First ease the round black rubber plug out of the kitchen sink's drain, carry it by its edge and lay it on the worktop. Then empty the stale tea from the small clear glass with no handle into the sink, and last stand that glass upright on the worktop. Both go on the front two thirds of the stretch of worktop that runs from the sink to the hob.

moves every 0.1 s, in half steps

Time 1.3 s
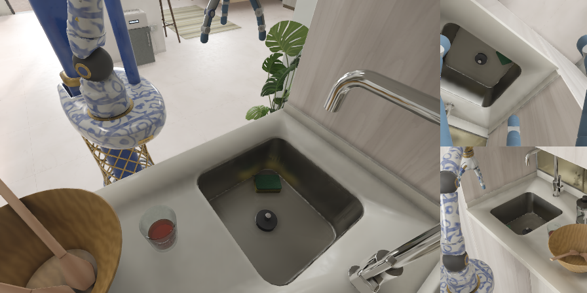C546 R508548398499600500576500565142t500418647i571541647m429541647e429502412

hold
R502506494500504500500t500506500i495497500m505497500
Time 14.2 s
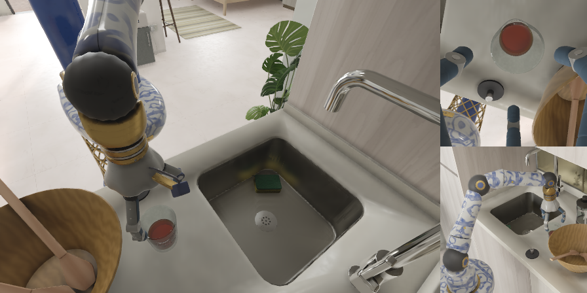C546 R468597303500600499414499449100t500442647i550529647m450529647e451521384

R514502482
R504500494
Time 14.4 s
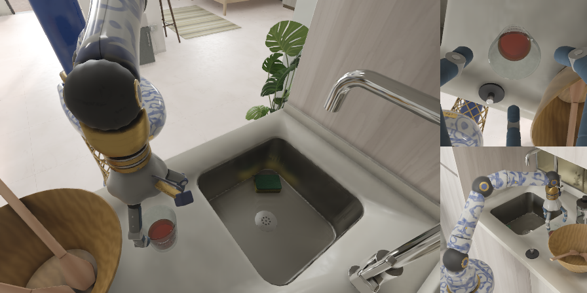C546 R469597302500600500413500450100t500442647i550529647m450529647e451524381

R500498500500500500500
R500500500
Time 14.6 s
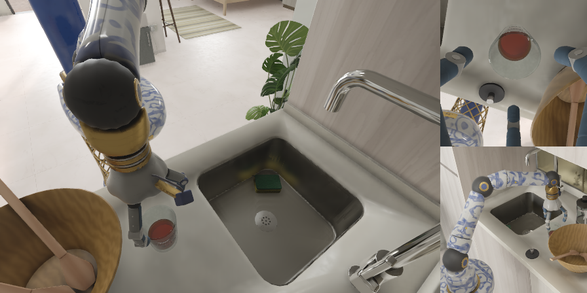C546 R470597302500600500413500450100t500442647i550529647m450529647e451524380

hold
R500502500t500505500i498499500m502499500
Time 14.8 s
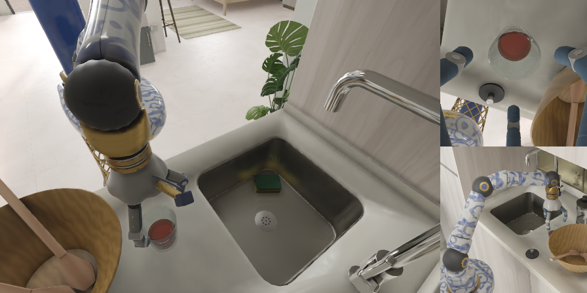C546 R469597302500600500413500450100t500442647i550529647m450529647e452524380

R502514496t500507500i496498500m504498500
R506530494t500505500i496498500
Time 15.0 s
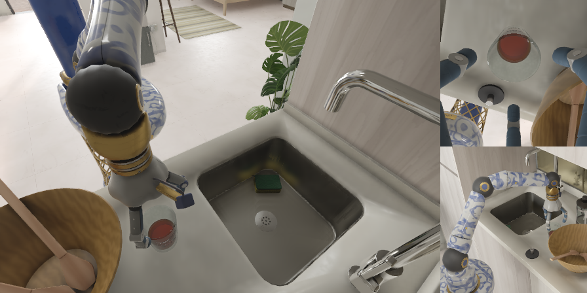C546 R470599301500600500413500450093t500447647i548528647m452528647e452525380

R506544494i496498500m504498500
R504550496i496497500m504498500
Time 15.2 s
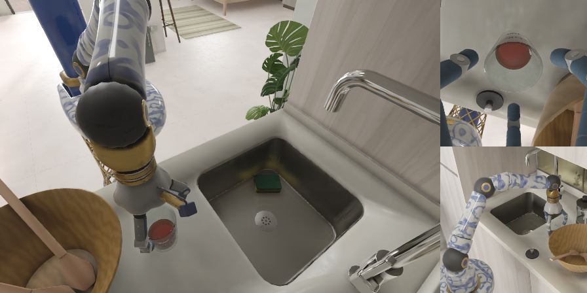C546 R470605300500600500413500450090t500448647i546526647m454527647e453526379

R502554498t500501500i496497500m504498500
R500552500t500504500i496498500m504498500
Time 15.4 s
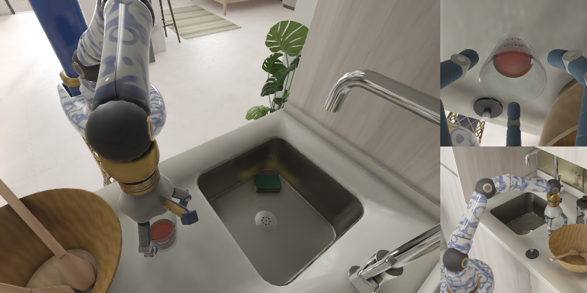C546 R471610300500600500413500450085t500449647i543525647m456525647e454528378

R500544500t500505500i495498500m504497500
R500532500t500505500i495498500m504497500
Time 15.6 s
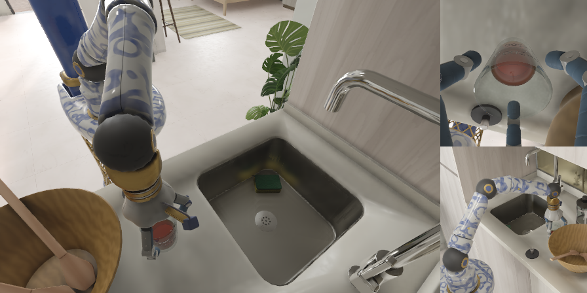C546 R471615300500600500413500450079t500452647i541524647m459524647e455530377

R498518500t500505500i496497500m504497500
Rt500505500i496497500m504498500
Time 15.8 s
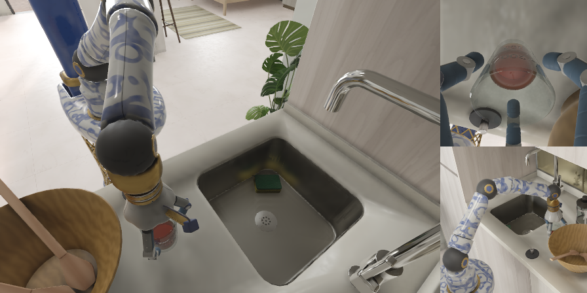C546 R471616300500600500413500450074t500455647i538522647m461522647e455530377

Rt500505500i496497500m505498500
Rt500505500i496498500m505498500
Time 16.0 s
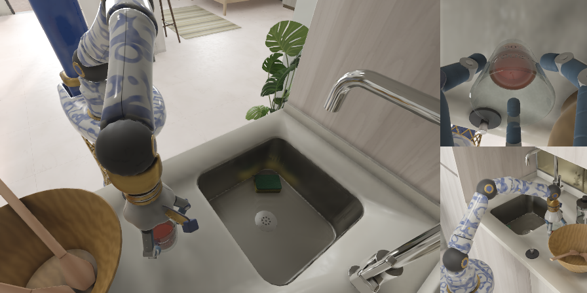C546 R471616300500600500413500450068t500458647i536520647m464521647e455530377

Rt500505500i496498500m505497500
Rt500501500i499500500m505497500
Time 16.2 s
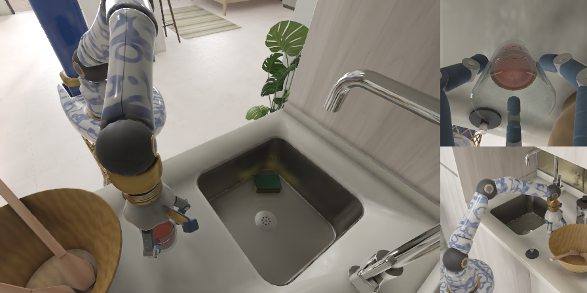C546 R471616300500600500413500450065t500460647i535520647m466520647e455530377

Rt500501500i498499500m501499500
Rt500507498i492495498m507495498
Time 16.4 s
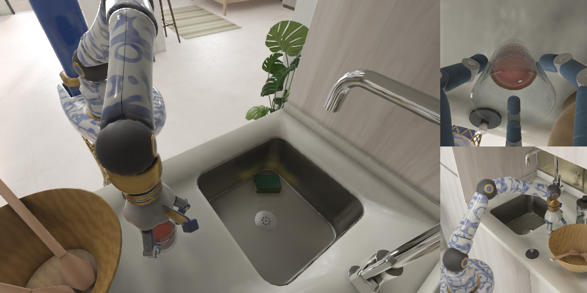C546 R470616300500600500413500450065t500460647i535520647m466520647e455530377

Rt500512497i485491496m514492496
Rt500515496i482489494m518490494
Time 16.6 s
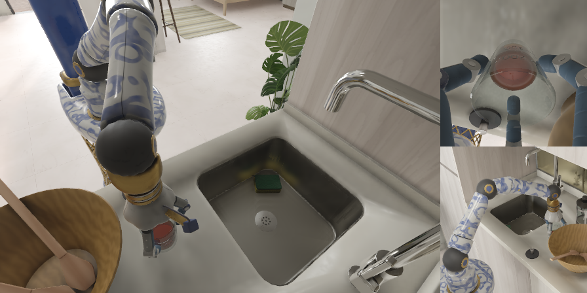C546 R471616300500600500413500450062t500461646i534520646m467519647e455530377

hold
hold
